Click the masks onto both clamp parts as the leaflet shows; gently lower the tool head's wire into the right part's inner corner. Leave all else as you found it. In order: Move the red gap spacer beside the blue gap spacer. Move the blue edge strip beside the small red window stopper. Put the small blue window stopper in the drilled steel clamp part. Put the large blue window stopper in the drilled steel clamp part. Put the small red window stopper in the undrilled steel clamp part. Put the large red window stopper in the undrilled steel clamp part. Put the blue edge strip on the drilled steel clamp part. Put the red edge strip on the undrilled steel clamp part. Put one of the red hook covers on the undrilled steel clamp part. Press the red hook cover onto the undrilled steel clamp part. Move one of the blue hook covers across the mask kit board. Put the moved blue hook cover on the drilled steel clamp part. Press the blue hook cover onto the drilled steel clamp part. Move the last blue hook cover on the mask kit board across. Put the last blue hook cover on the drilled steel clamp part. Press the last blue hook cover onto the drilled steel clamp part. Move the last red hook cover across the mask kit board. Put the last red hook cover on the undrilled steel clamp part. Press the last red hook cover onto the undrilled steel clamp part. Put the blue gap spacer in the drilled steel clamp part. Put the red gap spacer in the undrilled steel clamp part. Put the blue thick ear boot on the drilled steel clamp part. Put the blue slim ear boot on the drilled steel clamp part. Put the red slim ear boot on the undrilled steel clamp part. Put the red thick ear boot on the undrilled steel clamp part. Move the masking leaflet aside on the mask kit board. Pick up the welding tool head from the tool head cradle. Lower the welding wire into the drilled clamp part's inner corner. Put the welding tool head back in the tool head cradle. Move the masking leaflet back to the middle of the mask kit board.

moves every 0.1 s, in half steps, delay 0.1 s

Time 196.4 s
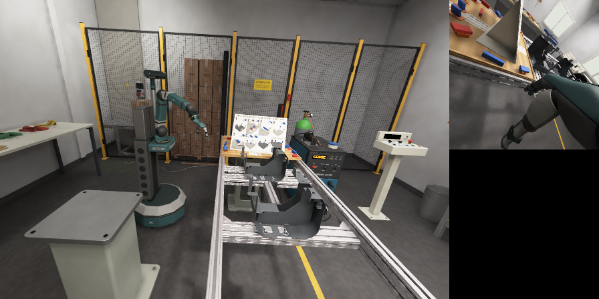C520 R457601621500600500582500443096t515488623i521606624m504606625e361530685

hold
R500498500
R500494500e500494500
R500486500e500486500
R500480500e500478500
R500474500e500472500
R500468500e500466500
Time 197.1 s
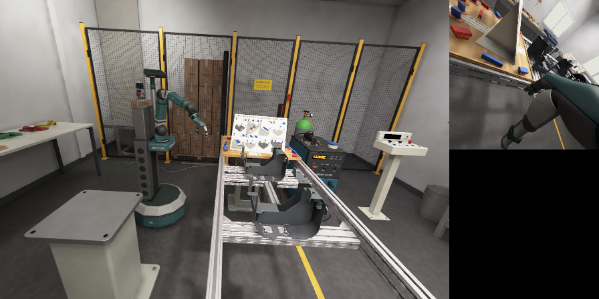C520 R457598622500600500582500443096t515488623i521606624m504606625e361526685

R500462500e500460500
R500456500e500458500
R500450500e500458500
R500448500e498458501
R500452500e500458500
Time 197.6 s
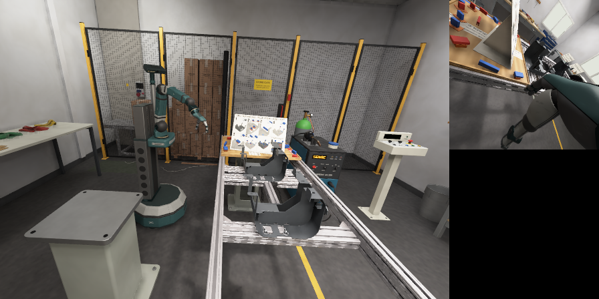C520 R457586622500600500582500443096t515488623i521606624m504606625e361515685

R500458500e500458500
R500458500e500458500
R500458500e500458500
R500460500e500458500
R500460500e500458500
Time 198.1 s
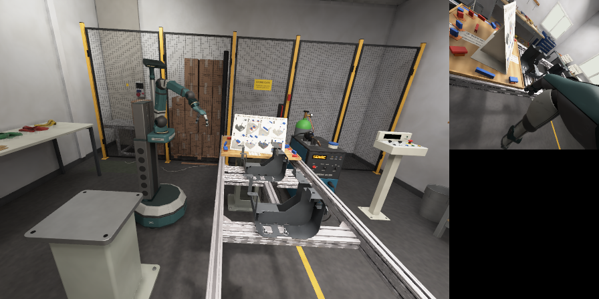C520 R457574621500600500582500443096t515488623i521606624m504606625e361504685

R500458500e500458500
R500458500e500458500
R500458500e500458500
R500460500e500458500
R500456500e500458500
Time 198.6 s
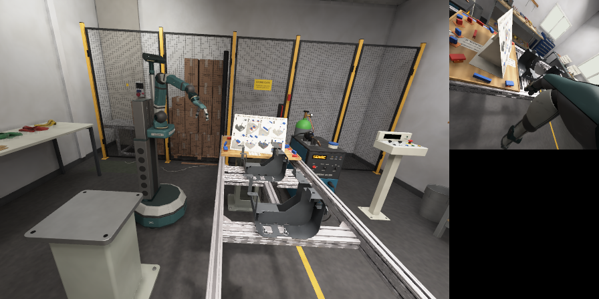C520 R457563621500600500582500443096t515488623i521606624m504606625e361492685

R500456500e500458500
R500460500e500458500
R500462500e500458500
R500460500e500458500
R500456500e500458500
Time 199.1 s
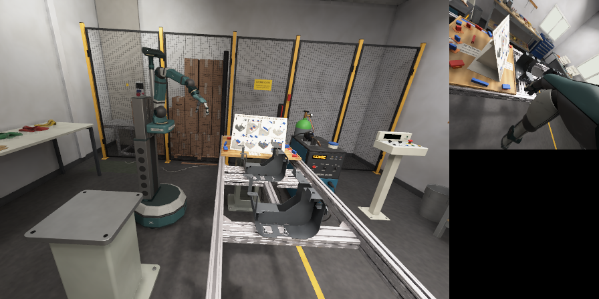C520 R457552622500600500582500443096t515488623i521606624m504606625e361481685

R500456500e500458500
R500460500e500458500
R500458500e500458500
R500458500e500458500
R500460500e500458500
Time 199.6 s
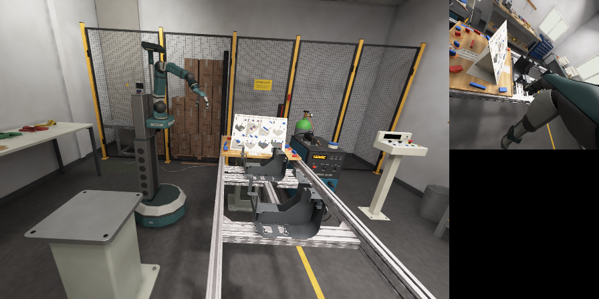C520 R457540621500600500582500443096t515488623i521606624m504606625e361470685

R500458500e500458500
R500456500e500458500
R500456500e500458500
R500456500e500458500
R500458500e500458500
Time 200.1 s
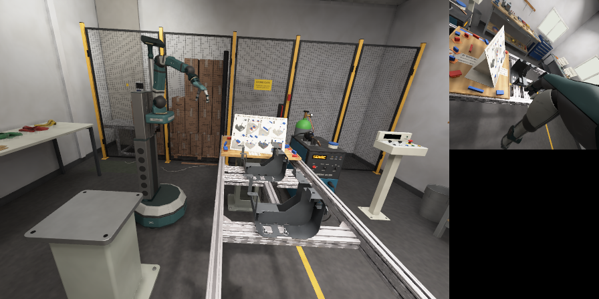C520 R457530622500600500582500443096t515488623i521606624m504606625e361461685

R500460500e500458500
R500462500e500458500
R500460500e500458500
R500458500e500458500
R500456500e500458500
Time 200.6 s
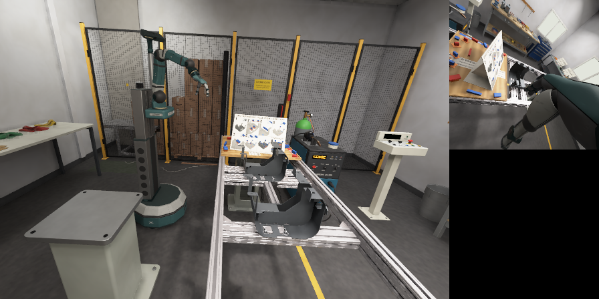C520 R457518622500600500582500443096t515488623i521606624m504606625e361447685

R500456500e500458500
R500458500e500458500
R500460500e500458500
R500464500e502458499
R500470500e502458499
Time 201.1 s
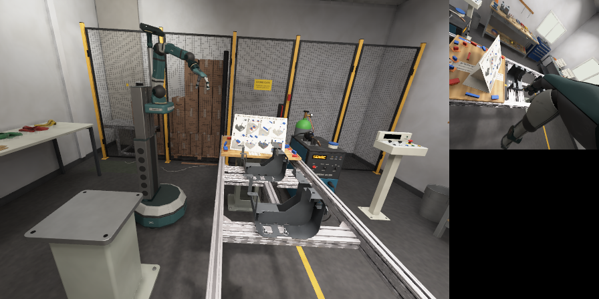C520 R457506622500600500582500443096t515488623i521606624m504606625e361436685

R500476500e502468499
R500482500e500480500
R500488500e500490500
hold
hold
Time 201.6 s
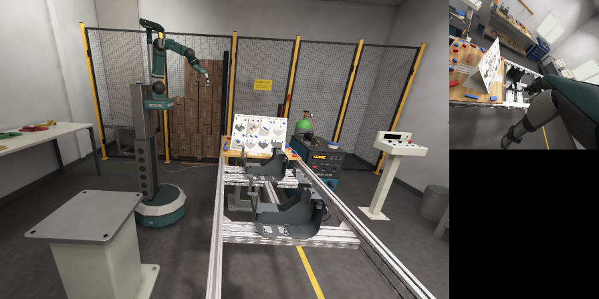C520 R457502622500600500582500443096t515488623i521606624m504606625e361430685

hold
E502505
E505515
E508521
E506518
hold
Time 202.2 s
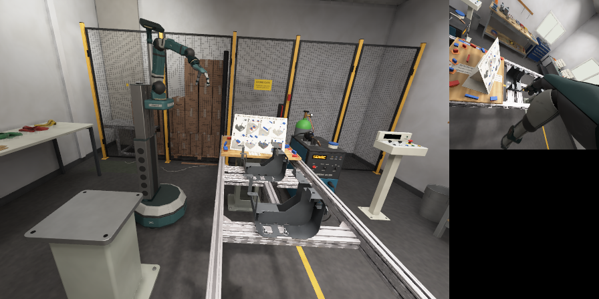C520 R457501622500600500582500443096t515488623i521606624m504606625e361430685

hold
hold
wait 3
R500498500
R500488500e500488500
R500472500e500470500
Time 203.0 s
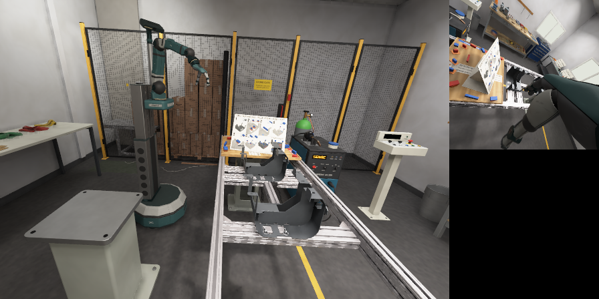C520 R457501622500600500582500443096t515488623i521606624m504606625e361430685

R500458500e500458500
R500452500e500456500
R500454500e500458500
R500464500e502460499
R500482500e502476499
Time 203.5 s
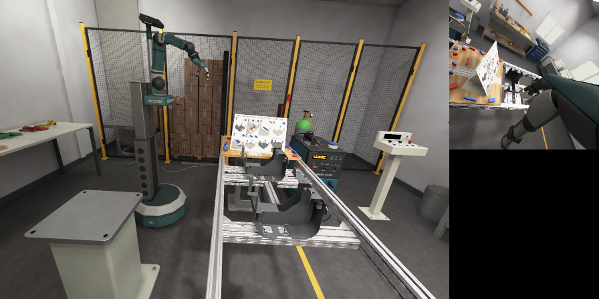C520 R457491622500600500582500443096t515488623i521606624m504606625e361420685

hold
hold
hold
hold
R516514506502500499500t500509501i500491501m500491500
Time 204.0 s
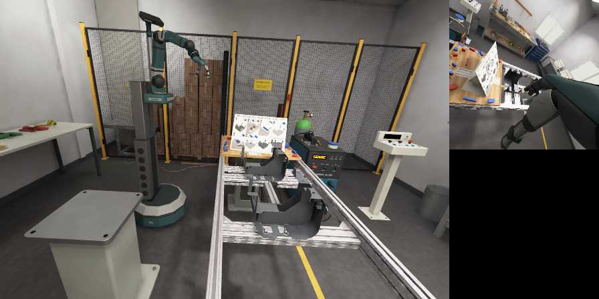C520 R457488622500600500582500443096t515488623i521606624m504606625e361417685

R535534513504502495500t500512501i500488501m500488500
R553552518506502494500t500512501i500486501m500488500
R566564524507502493500t500501500i500501500m500501500
R571568528508504490500t500511501i500494501m500497500
R570568530508504490500t500504500i500497500m500495500
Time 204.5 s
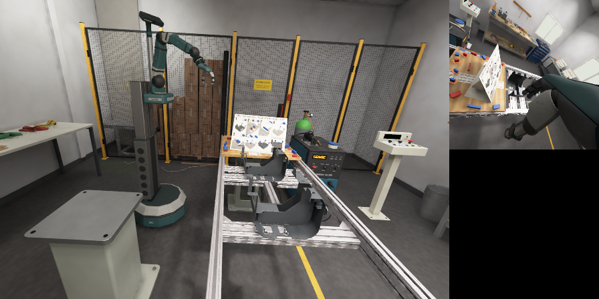C520 R470501626504600505581499441082t515499624i521595626m504596625e369419681

R570568533508504490500i500498500m500495500
R571568535508504490500i500499499m500496500
R570568538509502492500t500511500i500495500m500496500
R568568541509502492500t500499500i500499500m500498500
R567566544511504491500t500498500
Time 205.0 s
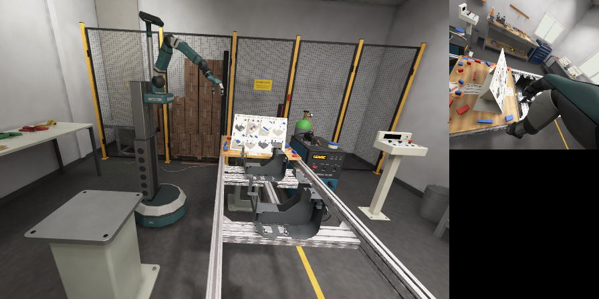C520 R489519635512598513579498439065t515509625i521588626m504589625e385425676

R566566545511504491500m500501500
R564566546509502492500
R564566549509502492500
R563564552511502491500
R561564553511502491500
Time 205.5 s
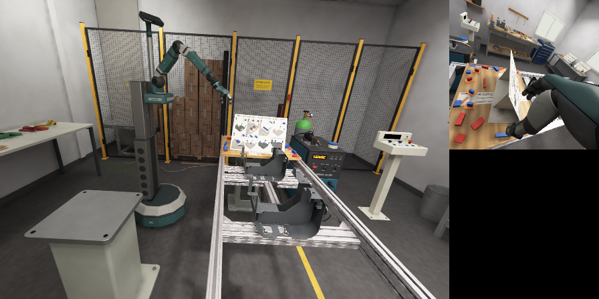C520 R508538648520595522578499437071t515504625i521590626m504590625e405437674

R560566554510502493500
R556568552510502493500
R549576545510502493500
R539586537508502494500
R524594522
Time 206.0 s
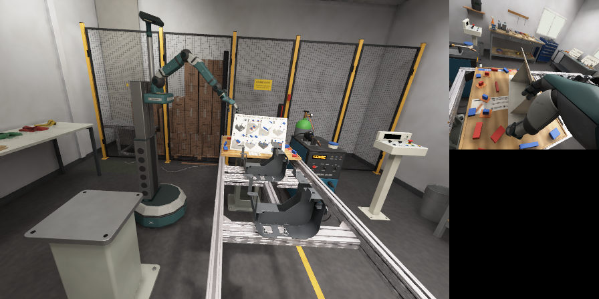C520 R522558661525592530576500435071t515504625i521590626m504590625e420453676

R510600508
R501602502
R500602500
R500602500
R499600498
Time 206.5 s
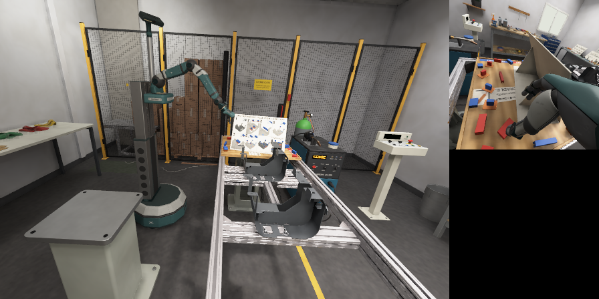C520 R523586662525592531576501436071t515504625i521590626m504590625e430471674

R499590498
R499574498
R499554498
R499536498
R499518498
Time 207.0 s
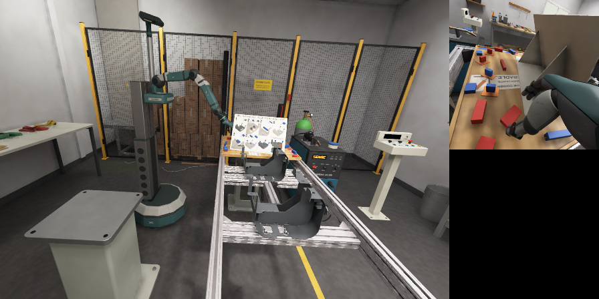C520 R523604662525592530576500436071t515504625i521590626m504590625e434486673

hold
hold
hold
R501498502496494501500t500504500i500498500m500495500
R504498502489488502500
R505498504484480505500i500497500m500495500
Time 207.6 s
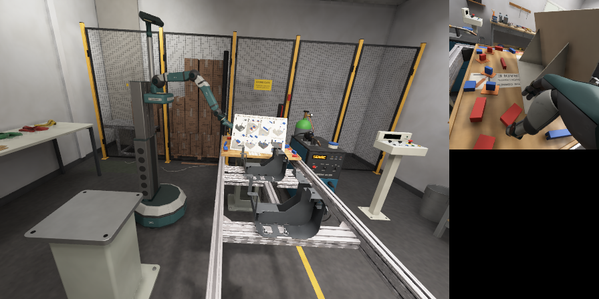C520 R523604662525592530577499437070t515504625i521590626m504589625e434487673

R503500505478474507500t500504500m500497500
R504498507478472507500i500498500
R506498506478472507500t500503500i500497500
R506498506478472507500
R506498508478472507500i500497500
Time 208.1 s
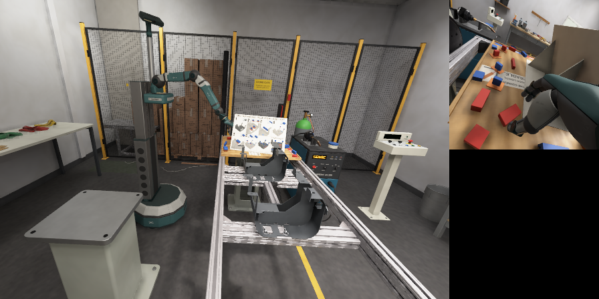C520 R524604663513598515591494459059t515510625i521585626m504583625e435487675

R506498508478472507500t500503500i500500499m500498500
R504498507478472507500t500510499i500496499m500496499
R504498507480472506500t500503500i500499500m500499500
R504498507479472504500t500497500m500501500
R504500507479472504500t500494500
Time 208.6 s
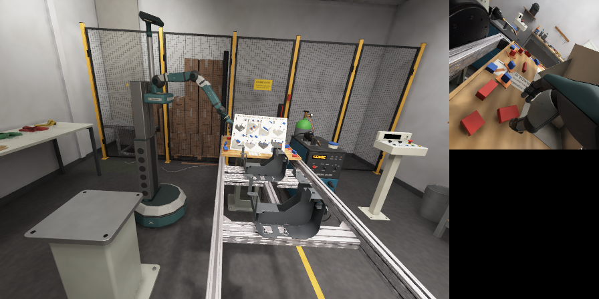C520 R525604664505600499598495482050t515517624i521582625m504581625e435488676

R504500507480472506500
R503500505483476507500
R502500506484478505500
R501500504488484503500
R501500502494490502500
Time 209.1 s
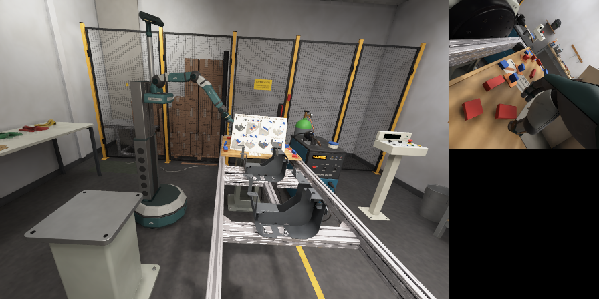C520 R526604665502598482600499507057t515511624i521583626m504583625e436488678

hold
R500500500500498500500
hold
R500500500500500500500
hold
R500510500
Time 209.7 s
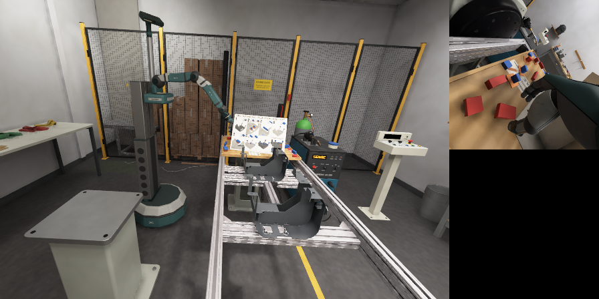C520 R526604665503598479599500512057t515511624i521583626m504583625e436489678

R498520501
R499530503
R501536502
R500536500
R500530500
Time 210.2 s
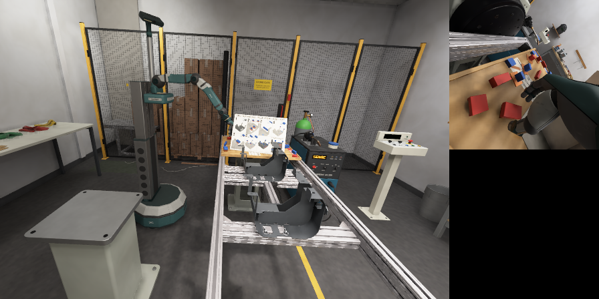C520 R526611665502598479599500512057t515511624i521583626m504583625e436496678

R500520500
R498514501
R500506500
hold
hold
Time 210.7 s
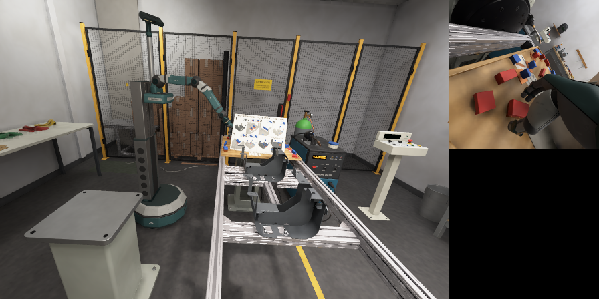C520 R526615665503598479599500512057t515511624i521583626m504583625e437499678

hold
Rt500506500i500496500m500495500
hold
Ri500496500m500495500
Rt500504500i500495500m500495500
Rt500504500i500495500m500495500
Ri500494500m500495500
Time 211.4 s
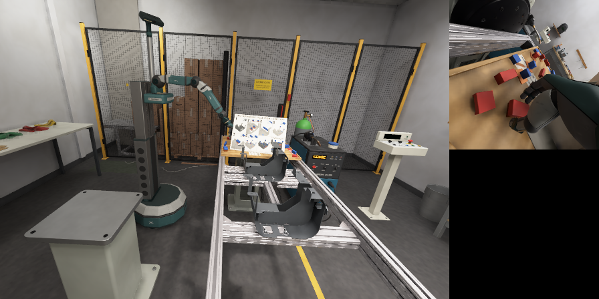C520 R526615665503598479599500512046t515516624i521578626m504577625e437499678

Rt500504500i500494500m499500500
Rt500504500i500494500m500501500
Rt499500500i500494500
Rt500498500i500494500
R500500500i500494500
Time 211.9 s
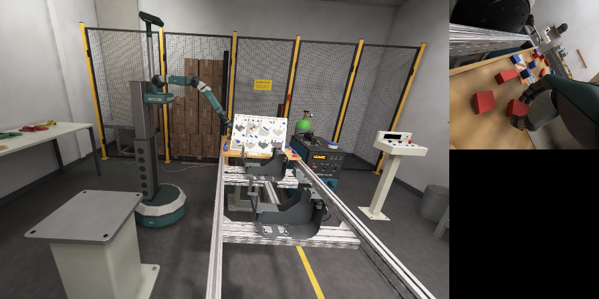C520 R526615665503598479599500512036t515520624i521568626m504575625e437499678

Rt500499500i500493500
Rt500502500i500498499m500499500
Rt501509499i500495498m500497499
Rt501513498i500494497m500496499
Rt501509498i500495498
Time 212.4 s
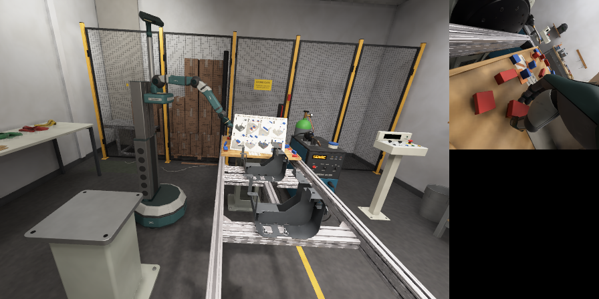C520 R526615665503598479599500512033t515520624i521564625m504573625e437499678

R500488500t500509499i500493499m500497500
R500466500t500510498i499491498
R485450510t500511498i499490497m500497499
R457446529500496500500t501512497i499489496
R435456543500494500500t502513497i499488496m500498499
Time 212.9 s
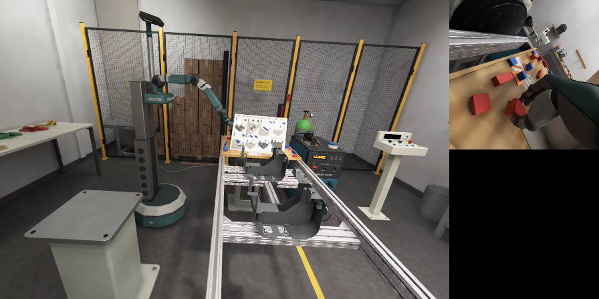C520 R525610666503598479599500512028t515523624i521563626m504570625e436492679

R426470551500494500500t502515497i499487496m500498500
R420482553501492502500t502516496i499486495
R419486551499492503500t502518496i500484495m500497500
R419488551499492503500i500483495
R416488551501492502500
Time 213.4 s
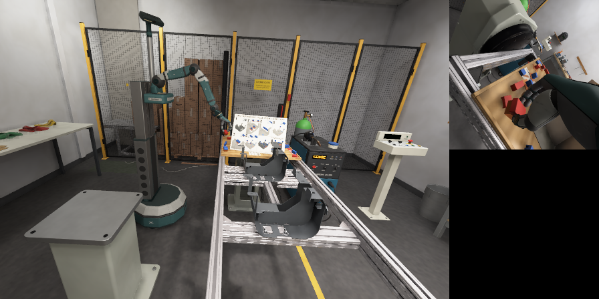C520 R503601680505598479598499519026t514525624i521564626m504567624e431470686

R414488547501492502500i498482494m500497499
R413486543501492502500
R414486540500492500500
R411488539500490500500
R419488537499490503500t503518496m500499500
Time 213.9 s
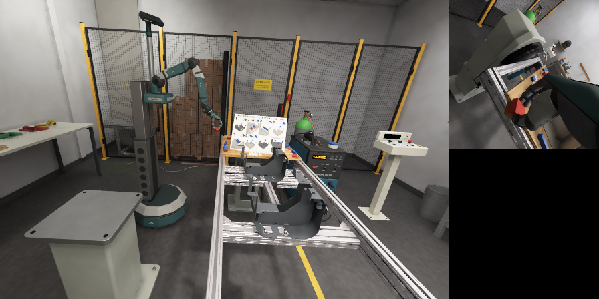C520 R480598692507598480596499527025t514524624i521563626m504566624e427460692

R433490530499492503500
R454494521
hold
hold
R501500502
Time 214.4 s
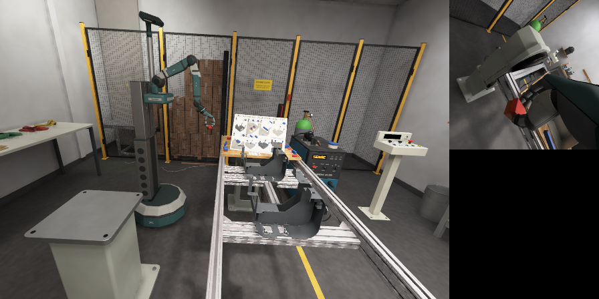C520 R467596697507598480595500531025t515524624i521563626m504566624e425457695

hold
R498498501500500500500 B502500497
B508500488
B516500474
R505500497 B525499459
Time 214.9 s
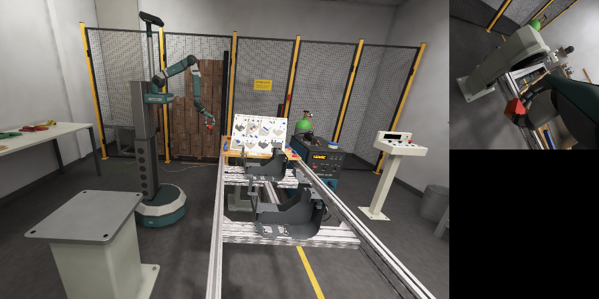C520 R469596695506598480596500529025t515524624i521563626m504565624e428457692

B532498447
B538498439
R502500499 B542497433
B545497427
R500500497 B547497426
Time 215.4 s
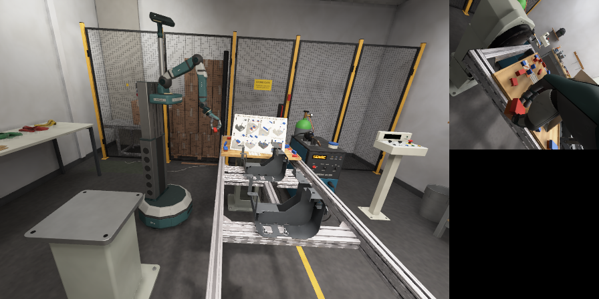C520 R486596663501598479600500507025t515524624i521563626m504565624e446457668

B547497427
B544497428
B540497435
B535498444
B529498455
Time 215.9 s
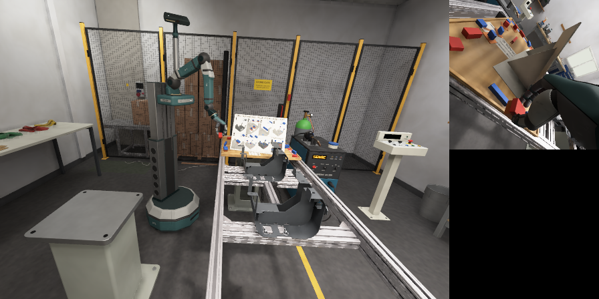C520 R497597625496598479599500483025t515524624i521563626m504565624e457457643

R499498502 B521499466
B513499481
R497496503
R498496506
hold
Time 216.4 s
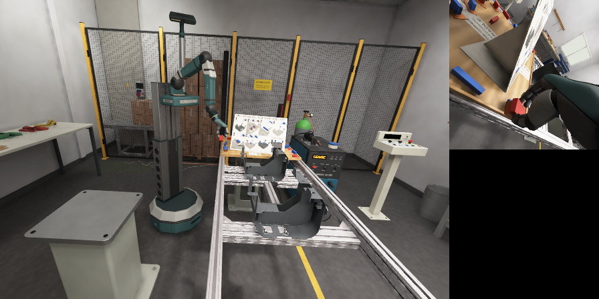C520 R499597608494598480596500473025t515524624i521563626m504566624e462457630

hold
hold
R516502492496494500500 B500500500
R534504482489486500500
R551506471482480501500
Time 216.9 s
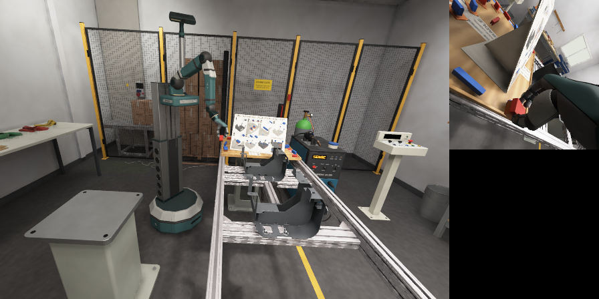C520 R501597607495597477597500476025t515524624i521563626m504565624e463459630

R565510464478476502500
R571512460476474501500
R571512460476474501500
R571514460476476501500
R567518463476478501500
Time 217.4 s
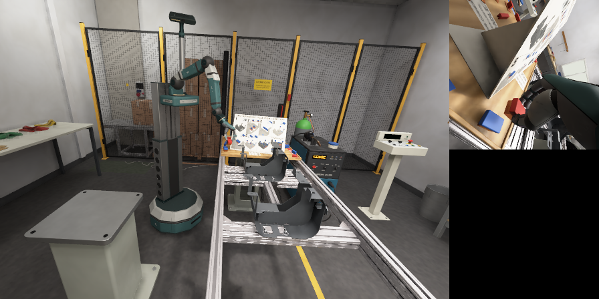C520 R519600596501590457600499499025t515524624i521563626m504565624e467468628

R551534471480482500500
R534548482487488501500
R516546494494494500500
R504532500
R499516502
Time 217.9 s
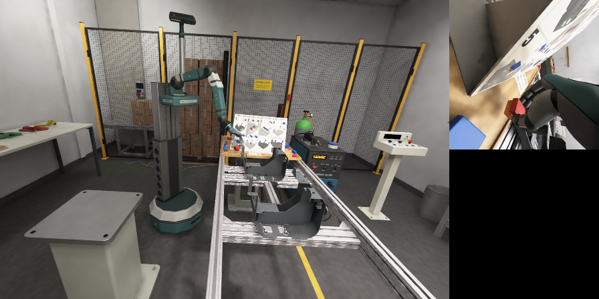C520 R529610590505584447599500510025t515524624i521563626m504565624e471481627

hold
hold
hold
R499502502
R497506501
R497508501
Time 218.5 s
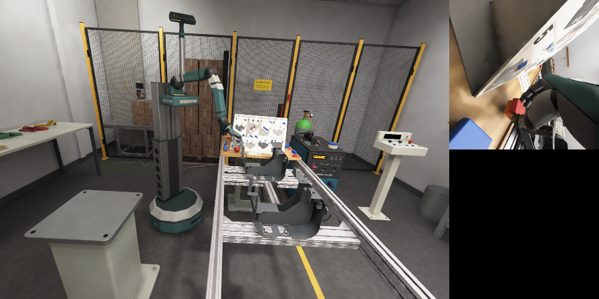C520 R529612590506584447599500510025t515524624i521563626m504565624e472482626

R499508502
R499508502
R500506500498500499500
R498504499
R498504499500500500500
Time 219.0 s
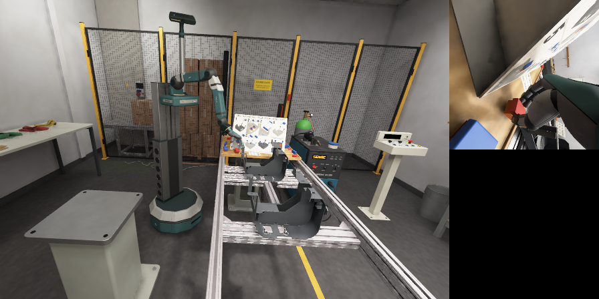C520 R529614590506584446599500511025t515524624i521563626m504565624e472484626

R500504500
R500506500
R500508500
R500508500
R500500500
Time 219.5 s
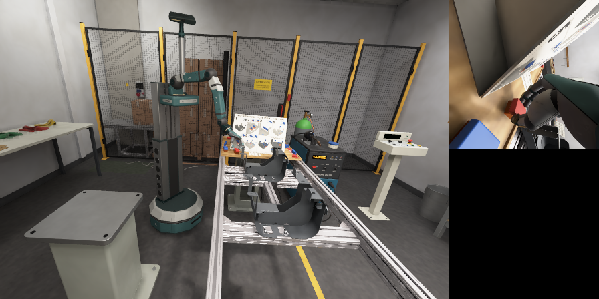C520 R529615590506584446599499511025t515524624i520563626m504566624e472485626

Ri500484494
hold
R500500500
hold
hold
R500502500t502514497i500489497
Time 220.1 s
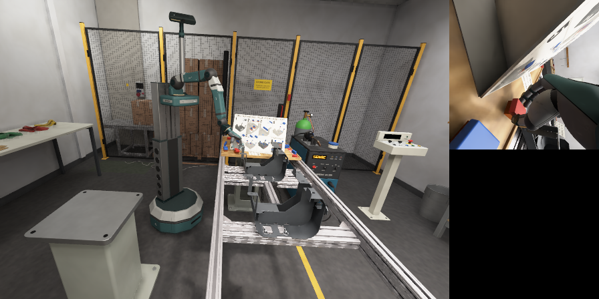C520 R529614590506584446599500511025t515524625i521563626m504566624e472485626

Rt501504499i500497499
Rt500499500i500501500m500501500
Rt500497500i500503500m500504500
Rt500495500i500506500m500506500
Rt500493500i500514499m500509501
Rt500495500i500510499m500506501
